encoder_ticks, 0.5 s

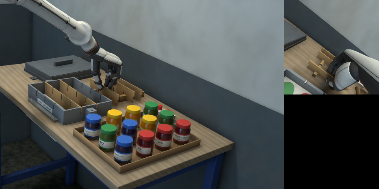R joints -6 16 106 11 19 -25, 708 112 67, 9 2 -100, 97 22 9, 17, tips 21 47 176, 33 86 178, 9 86 178, -14 57 93, -30 56 84. Torso joints 401. Base. Camera 9 -1335 690, 49 79 -38, 87 -48 12
1977,2230,3255,2176,2267,1761,17,21,47,176,33,86,178,9,86,178,-14,57,93,-30,56,84,401,0,0,2048

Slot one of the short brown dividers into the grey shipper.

1977,2236,3264,2196,2250,1750,13,21,50,176,33,84,178,9,83,178,-14,57,93,-30,56,84,401,0,0,2048
